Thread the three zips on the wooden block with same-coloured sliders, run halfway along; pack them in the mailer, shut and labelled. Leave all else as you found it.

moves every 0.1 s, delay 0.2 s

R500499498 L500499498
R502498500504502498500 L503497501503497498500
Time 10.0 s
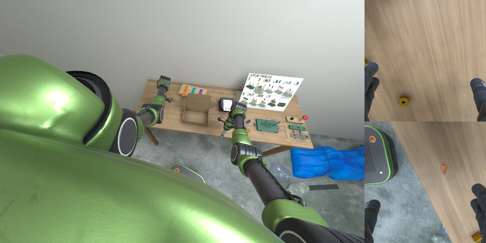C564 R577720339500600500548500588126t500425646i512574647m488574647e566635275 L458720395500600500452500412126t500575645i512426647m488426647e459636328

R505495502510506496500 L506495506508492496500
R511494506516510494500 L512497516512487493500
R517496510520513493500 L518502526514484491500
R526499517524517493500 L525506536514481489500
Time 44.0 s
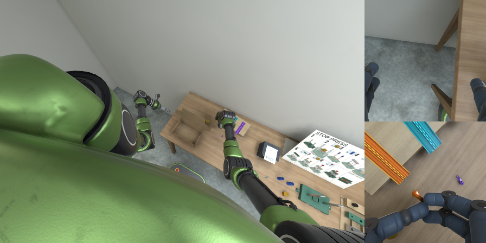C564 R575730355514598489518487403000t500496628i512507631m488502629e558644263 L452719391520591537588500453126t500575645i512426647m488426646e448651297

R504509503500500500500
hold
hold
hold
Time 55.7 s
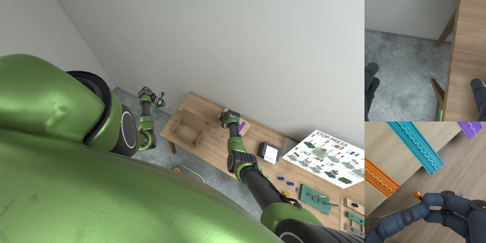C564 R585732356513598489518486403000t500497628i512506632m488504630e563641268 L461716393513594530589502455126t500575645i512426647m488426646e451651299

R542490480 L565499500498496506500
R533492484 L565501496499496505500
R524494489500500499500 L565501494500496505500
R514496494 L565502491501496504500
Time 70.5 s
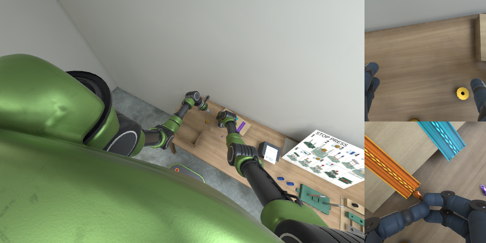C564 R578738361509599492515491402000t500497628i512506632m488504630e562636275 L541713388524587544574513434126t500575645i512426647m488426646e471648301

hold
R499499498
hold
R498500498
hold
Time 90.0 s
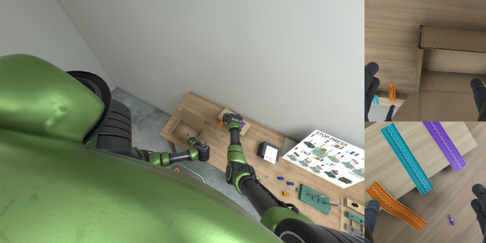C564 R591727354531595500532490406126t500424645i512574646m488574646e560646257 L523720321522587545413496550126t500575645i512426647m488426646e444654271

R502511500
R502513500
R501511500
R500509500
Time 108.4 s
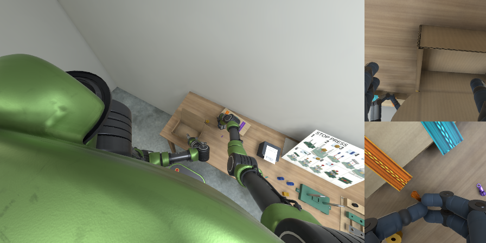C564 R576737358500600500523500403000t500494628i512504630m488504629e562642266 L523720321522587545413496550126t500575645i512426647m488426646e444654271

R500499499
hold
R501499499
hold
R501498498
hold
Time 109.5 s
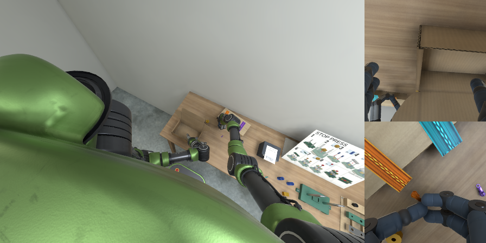C564 R576737358500600500523500403000t500494628i512504630m488504629e562642266 L523720321522587545413496550126t500575645i512426647m488426646e444654271

R503503503
R502502503
R502501502
hold
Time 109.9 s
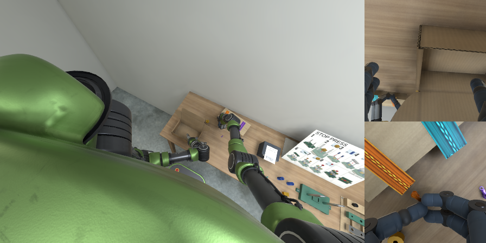C564 R577738359500600500523500403000t500494628i512504630m488504629e563640268 L523720321522587545413496550126t500575645i512426647m488426646e444654271

R500499500
hold
hold
hold
hold
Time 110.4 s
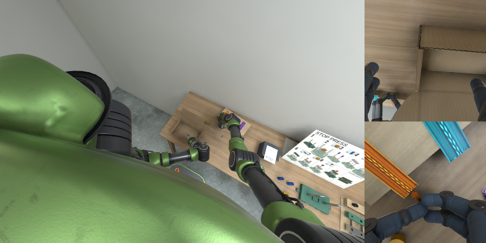C564 R578738360500600500523500403000t500494628i512504630m488504629e564639270 L523720321522587545413496550126t500575645i512426647m488426646e444654271

R500499499
R501500500
hold
R501499501
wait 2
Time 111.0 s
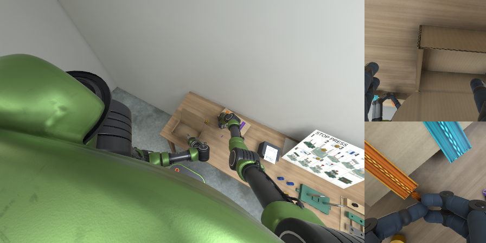C564 R578739360500600500523500403000t500494628i512504630m488504629e564639271 L523720321522587545413496550126t500575645i512426647m488426646e444654271

hold
R500499500
hold
R501498500
hold
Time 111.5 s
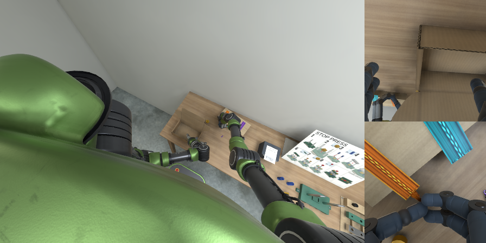C564 R578738361500600500523500403000t500494628i512504630m488504629e564638271 L523720321522587545413496550126t500575645i512426647m488426646e444654271

hold
R500499499
hold
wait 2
R500499500
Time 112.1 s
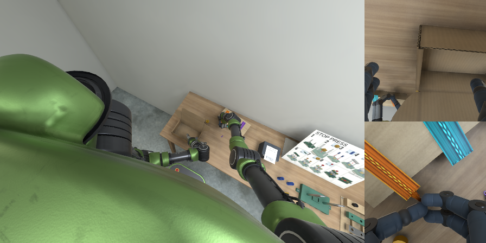C564 R579738361500600500523500403000t500494628i512504630m488504629e564638272 L523720321522587545413496550126t500575645i512426647m488426646e444654271

hold
R500499501
R500499500
R499497499
R498496496
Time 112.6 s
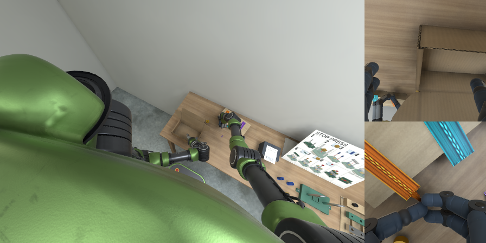C564 R579738362500600500523500403000t500494628i512504630m488504629e565637273 L523720321522587545413496550126t500575645i512426647m488426646e444654271

R496494493
R494493490
R492492488
R492492487
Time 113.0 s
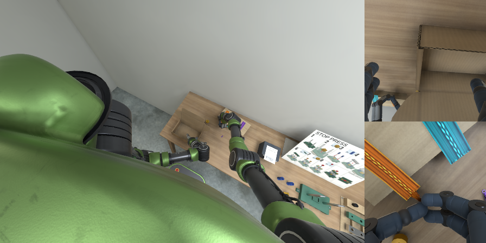C564 R578737360500600500523500403000t500494628i512504630m488504629e564639270 L523720321522587545413496550126t500575645i512426647m488426646e443654271

R494494491
R497496495
hold
hold
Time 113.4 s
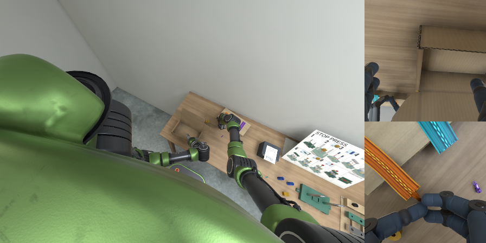C564 R576735357500600500523500403000t500494628i512504630m488504629e562643264 L523720321522587545413496550126t500575645i512426647m488426646e444654271

hold
R496494493500496499500
R492490486500492499500
R486486476501486499500
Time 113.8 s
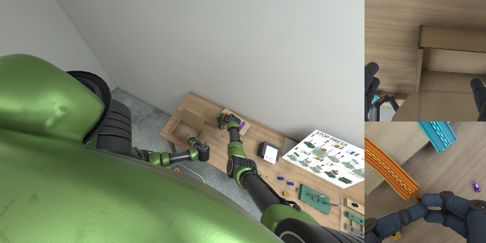C564 R576735357500600500523500403000t500494628i512504630m488504629e561643263 L523720321522587545413496550126t500575645i512426647m488426646e444654271

R483485468501481499500
R480486460501475498500
R480487455501470498500
R483489451501466498500
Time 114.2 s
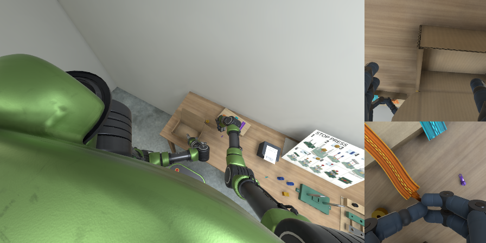C564 R571730349501600501539500408000t500494628i512504630m488504629e559648254 L523720321522587545413496550126t500575645i512426647m488426646e444654271

R487490449501462498500
R491490450501460498500
R495489452501459497500
R496487453500459497500
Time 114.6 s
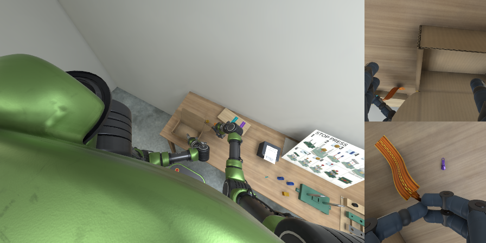C564 R566727333504600503572500430000t500494628i512504630m488504629e556652239 L523720321522587545413496550126t500575645i512426647m488426646e444654271

R497486453500459497500
R495485453499459497500
R493486453499461497500
R491487457499465497500
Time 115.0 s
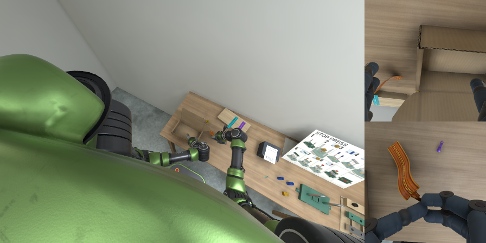C564 R565723318505600507596497471000t500494628i512504630m488504629e554654228 L523720321522587545413496550126t500575645i512426647m488426646e444654271

R491490462499469497500
R493494468499473497500
R498501473499477498500
R509515478497484500500
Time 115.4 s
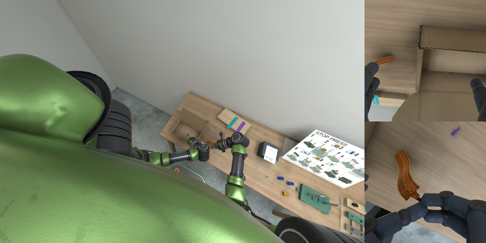C564 R562718304505599509599494512000t500494628i512504630m488504629e551654220 L523720321522587545413496550126t500575645i512426647m488426646e444654272

R520529480494492503500 L501499499
R529538481492497504500 L506498496499500499500
R533541481492500504500 L515495492498500498500
R534541480 L530494485495501499500
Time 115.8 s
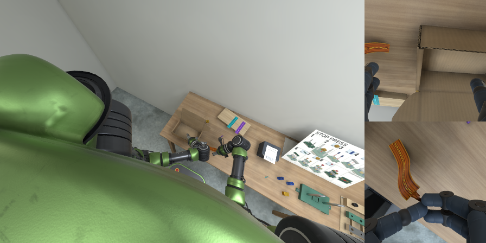C564 R566724297503600506596495529000t500494628i512504630m488504629e550654218 L524720321522587545413496550126t500575645i512426647m488426646e444654272

R535539479 L544494480493501501500
R534534478 L554493477490501503500
R533528479 L558495476488500505500
R528520482 L554502477484500509500
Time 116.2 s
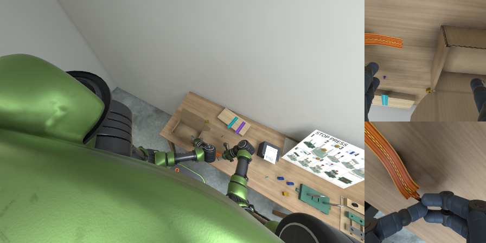C564 R577738290500600500596500529000t500494628i512504630m488504629e553654223 L534719316523589540414499551126t500575645i512426647m488426646e450654273

R522512486 L544513480481500512500
R513505491 L522526485479500513500
L502534491480500513500
R501499498 L493533493483500512500
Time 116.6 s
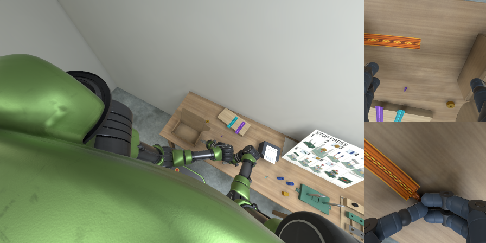C564 R586745284500600500596500529000t500494628i512504630m488504629e555654226 L551721309513597523414499550126t500575645i512426647m488426646e472653276

L495526495486500510500
L499515496491500506500
hold
hold
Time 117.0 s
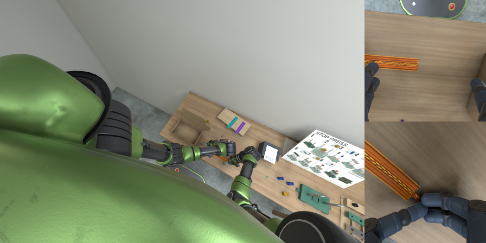C564 R587745283500600500596500529000t500494628i512504630m488504629e555654226 L550732306499600504414497551126t500575645i512426647m488426646e484649279

hold
hold
L498499499
hold
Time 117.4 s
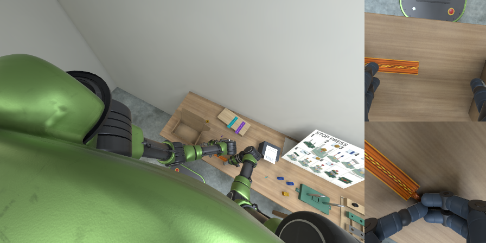C564 R587745283500600500596500529000t500494628i512504630m488504629e555654226 L550733306498600501414497551126t500575645i512426647m488426646e487648280

R498500500
hold
hold
R498499500
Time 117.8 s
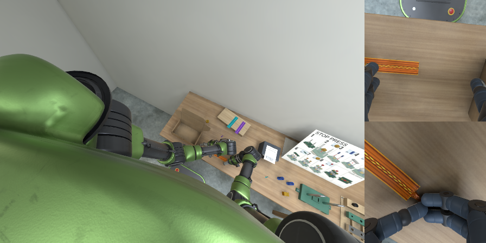C564 R587745283500600500596500529000t500494628i512504630m488504629e555654226 L550732305498600501414498551126t500575645i512426647m488426646e487648280

hold
hold
hold
hold
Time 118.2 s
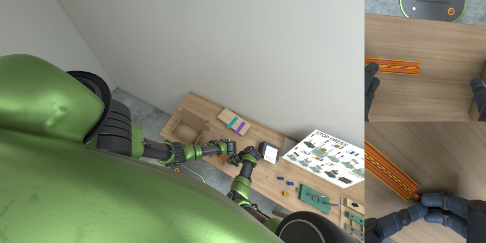C564 R587745284500600500596500529000t500494628i512504630m488504629e555654226 L550732305498600501414497551126t500575645i512426647m488426646e486648280

hold
hold
Rt500501499i500498499m500499500
Rt500492507i500508506m500508507
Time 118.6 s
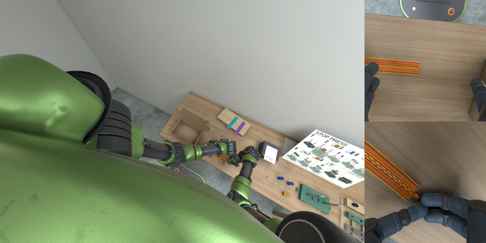C564 R587745284500600500596500529000t500494628i512504630m488504629e555654226 L550732305498600501414497551126t500575645i512426647m488426646e486648280

Rt500475514i500524512m500524513
Rt500460516i500543516m500542516
Rt500454514i500539512m500539512
Rt500454507i500540506m500540506
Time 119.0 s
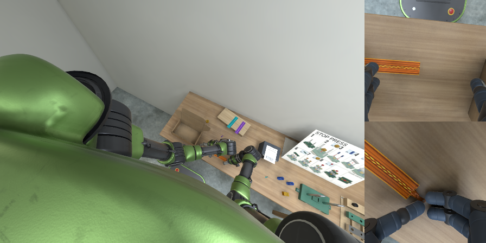C564 R587744284500600500596499529008t500488634i512513636m488513636e555654226 L550732305498600501414497551126t500575645i512426647m488426646e487648280

Rt500459502i500539501m500538501
Rt500462498i500533498m500532498
Rt500468497i500524498m500524498
Rm500516499
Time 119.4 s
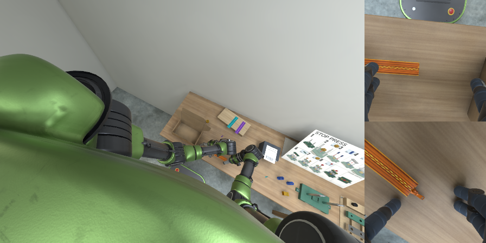C564 R588741285500600501596500529086t500450645i512553646m488553645e556654227 L551733306498600501414498551126t500575645i512426647m488426646e488648281

Rt500508502i500494502m500490502
Rt500525505i500480503m500475503
Rt500534505i500471503m500468503
Ri500471503
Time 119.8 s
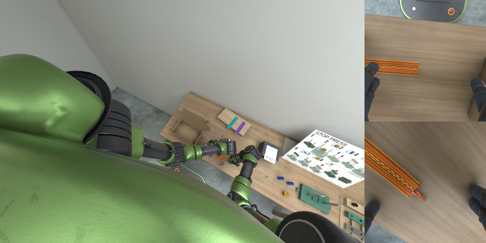C564 R588742285502600501596498529125t500426642i512568644m488570644e555654226 L551732306498600501414498551126t500575645i512426647m488426646e488648280

Rt500529503
R498513497499500501500
Rt500521501i500484501m500484501
R498512497i500486500m500486500
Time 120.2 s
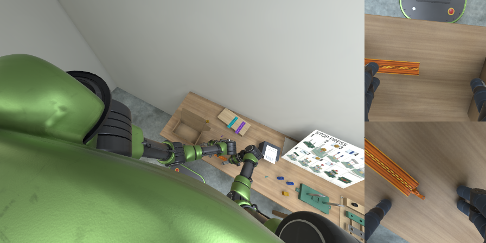C564 R588741285501600501596499529091t500443645i512552646m488552646e556654226 L551732306498600501414498551126t500575645i512426647m488426646e488648281

R498509496t500513501i500490501m500490501
R498505496t500509501i500495501m500494501
R499502496t500506501i500498501m500498501
R501500496499504500500t500502500i500500501m500500501
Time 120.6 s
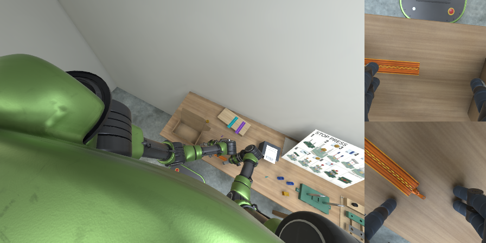C564 R588741285500600500596500529080t500450645i512547646m488547646e555654226 L551732306498600501414498551126t500575645i512426647m488426646e487648280

R503499495499508500500i500501500m500501500 L501500499
R504498495500511500500t500498500m500502500 L505501496
R505498495500512499500t500496500i500503500m500503500 L510503492
R507497495500513499500t500495500i500504500m500504500 L517506489
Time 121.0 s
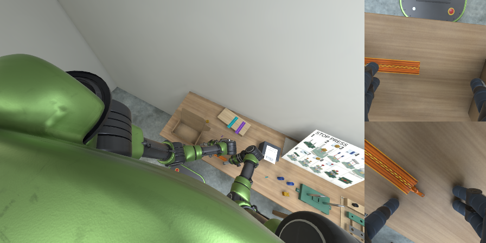C564 R587741283500600500597500526076t500453646i512547647m488547647e554654224 L550732305498600501414498551126t500575645i512426647m488426646e487648280

R508497494500513499500m500503500 L521509487
R509497494500514499500 L521509487
R510497493499514499500 L517507489
R511497493499516499500 L510504493
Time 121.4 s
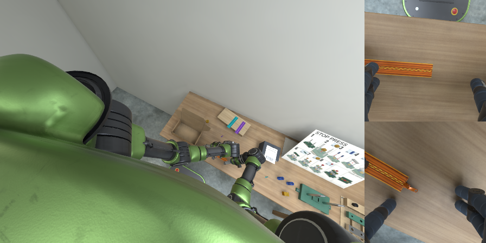C564 R590740282501600500600499510085t500449646i512551647m488551647e553654223 L556735302498600501414497551126t500575645i512426647m488426646e493646280

R512497493500517499500
R513497492500518498500
R513497492500518498500
R512497492500518498500
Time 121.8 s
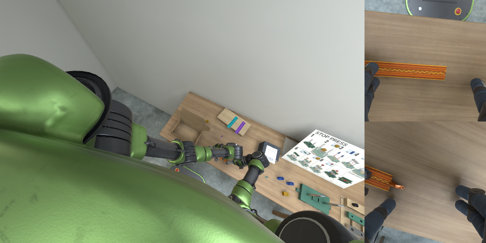C564 R594739279502600499600498491085t500448646i512551647m488551647e552654222 L560736300498600501414497551126t500575645i512426647m488426646e499642280

R510497493500516499500
R509498493500515499500
R508498494500514499500
R507498495500513498500
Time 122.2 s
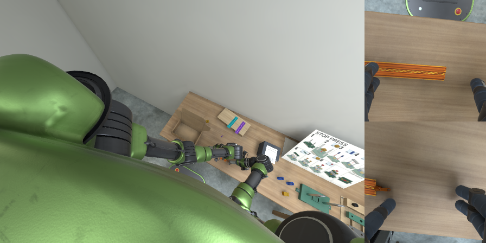C564 R599738277503600498596497471085t500448646i512551647m488551647e551654221 L560736300498600501414497551126t500575645i512426647m488426646e500642280

R505498496500513498500
R504498497500512499500
R503498497500511499500
R502499498500508499500
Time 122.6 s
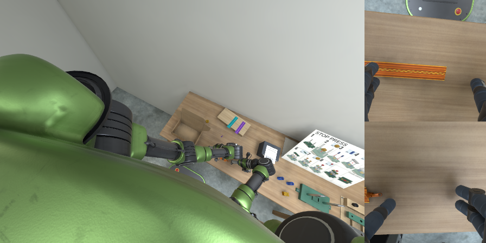C564 R601738275504600497590495457085t500448646i512551647m488551647e549654220 L560736300498600501414497551126t500575645i512426647m488426646e500642280

hold
hold
hold
R497500500 L505503497500501500500
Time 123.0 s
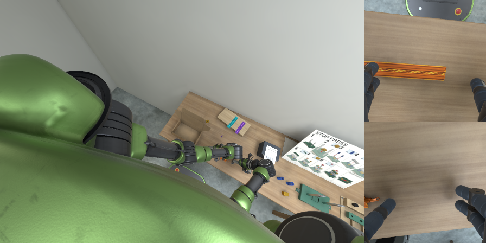C564 R602738275504600497586495449085t500448646i512551647m488551647e548654219 L560736300498600501414497551126t500575645i512426647m488426646e500642280

R496500501500501500500 L511507495500502500500
R496501501 L514507494
R497503501 L511506494
R497504501 L506504496
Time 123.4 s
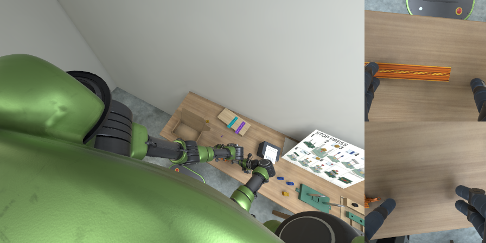C564 R602738275504600497586495449085t500448646i512551647m488551647e548654219 L562738299498600501415497552126t500575645i512426647m488426646e503641280

R496504501 L502504497
R496503501 L500504499
R496503501 L499504499
R496503502 L499504500
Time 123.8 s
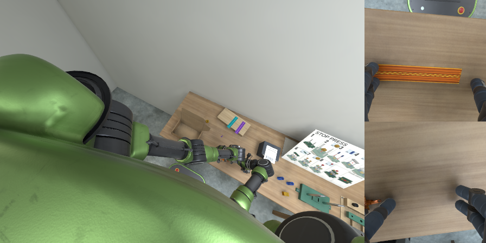C564 R601739276504600497585495448085t500448646i512551647m488551647e548654219 L565740298498600501415497552126t500575645i512426647m488426646e509636280

R497502502 L499504500
R497501501 L498505500
R497501500 L497505499
Lm500501501
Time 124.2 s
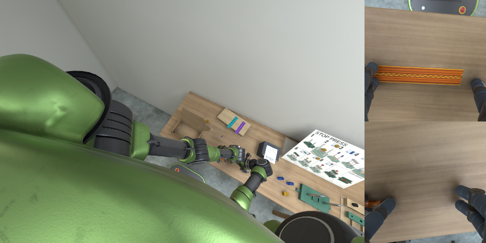C564 R600740276504600497585495448085t500448646i512551647m488551647e548654219 L565741298498600501415498552126t500575645i512425646m488426646e512634280

hold
R499501500t500499500 Li500502501
hold
Rt500498500 Lt500499501m500503502
